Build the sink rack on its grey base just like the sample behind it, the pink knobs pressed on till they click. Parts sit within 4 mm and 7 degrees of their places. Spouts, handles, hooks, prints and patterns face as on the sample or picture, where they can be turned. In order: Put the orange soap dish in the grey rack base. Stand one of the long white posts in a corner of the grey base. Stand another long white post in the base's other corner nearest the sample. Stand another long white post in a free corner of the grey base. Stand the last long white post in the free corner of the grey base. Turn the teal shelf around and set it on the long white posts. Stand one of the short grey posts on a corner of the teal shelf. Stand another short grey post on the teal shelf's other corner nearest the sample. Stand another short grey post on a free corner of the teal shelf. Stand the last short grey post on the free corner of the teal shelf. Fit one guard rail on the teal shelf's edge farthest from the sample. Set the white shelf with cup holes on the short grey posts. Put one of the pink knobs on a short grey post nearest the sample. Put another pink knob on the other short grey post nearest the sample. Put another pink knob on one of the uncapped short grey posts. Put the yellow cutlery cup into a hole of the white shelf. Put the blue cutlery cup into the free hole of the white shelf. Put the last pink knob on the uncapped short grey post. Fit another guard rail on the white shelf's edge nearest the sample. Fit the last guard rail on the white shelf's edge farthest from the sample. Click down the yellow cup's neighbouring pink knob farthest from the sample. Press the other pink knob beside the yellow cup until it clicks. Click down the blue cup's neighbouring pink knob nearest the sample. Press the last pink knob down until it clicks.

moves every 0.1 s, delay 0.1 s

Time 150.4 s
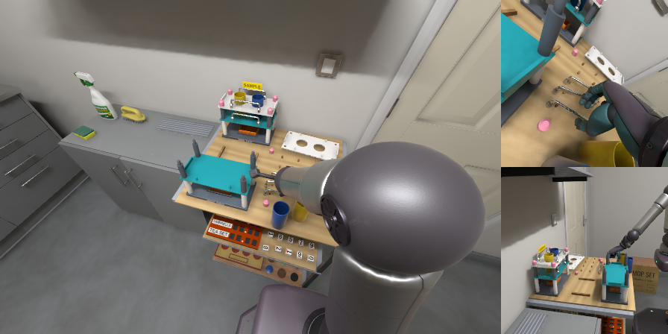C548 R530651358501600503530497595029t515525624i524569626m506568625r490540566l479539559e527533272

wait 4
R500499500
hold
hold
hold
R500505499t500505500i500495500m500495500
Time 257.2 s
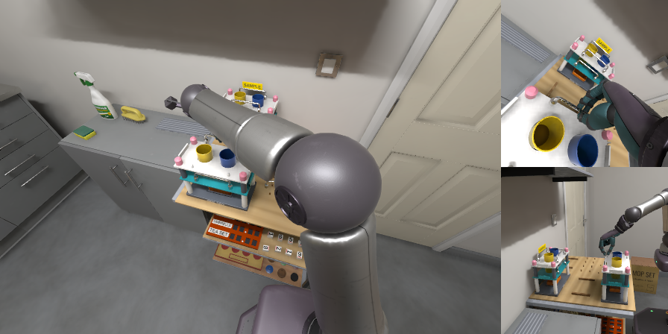C548 R475609383500600504530497595002t515538624i524556625m506556625r490542556l478542551e518539281

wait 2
R501502498
R501505498
Rt502511497i498494498r500501500
hold
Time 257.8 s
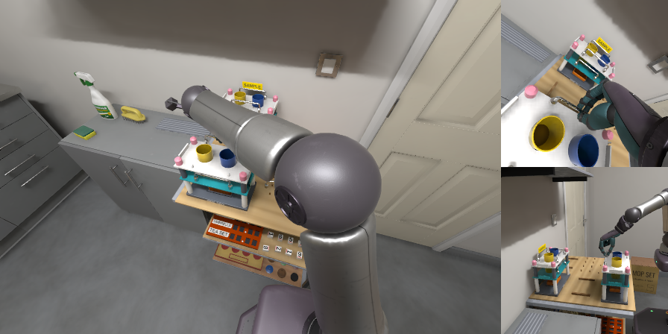C548 R475610383500600504530496595002t515538624i524556625m506556625r490542556l478542551e518539281

R500500499
hold
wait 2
R501501499t501508497i499495498m500496498
R501503499t500503499i500498499m500499499
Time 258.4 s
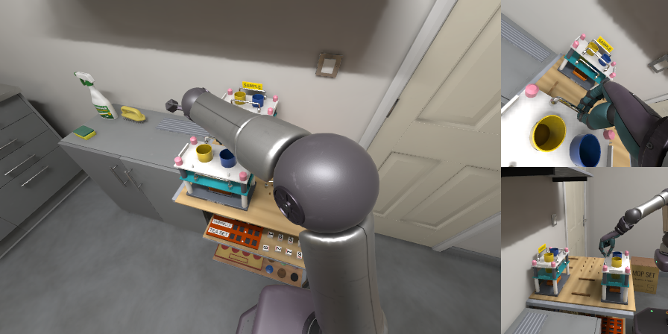C548 R475611383500600504530497595002t515538625i523556625m506556625r490543556l478542551e518539282

Rt500499500i500501500m500501500
R501502499t500497500i500504500m500503500
R501500498t500495500i500505500m500505500
R501497498t500487500i500512500m500512500r500500503l500498503
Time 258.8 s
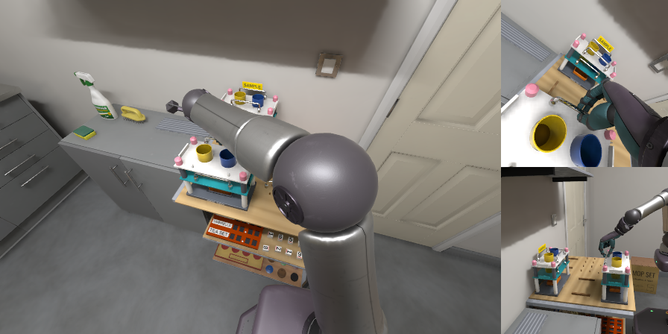C548 R475611383500600504530496595006t515536625i523557625m506557625r490543556l478542551e518539282

R501490498t500489500m500510500r500499504l500499504
R504483498t500493500r500498507l501498505
R518479495i500502500r500499504l501499502
R535479492500499500500r500501503l500500502
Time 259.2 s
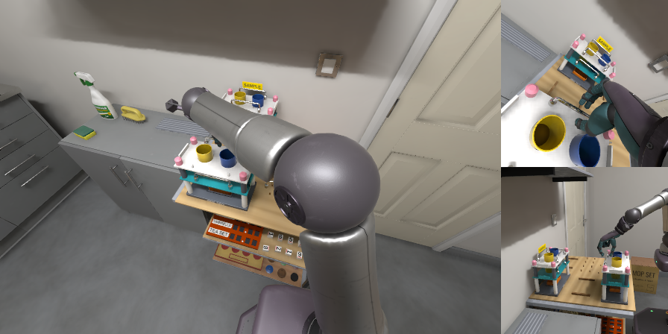C548 R475610383500600504530496595029t514525625i524569625m506569625r490541561l478540555e518539281

R553486489500497500500r500500502l500500502
R564495487500496500500r500500502
R570503485500495499500l500500502
R572508484500494499500r500499501
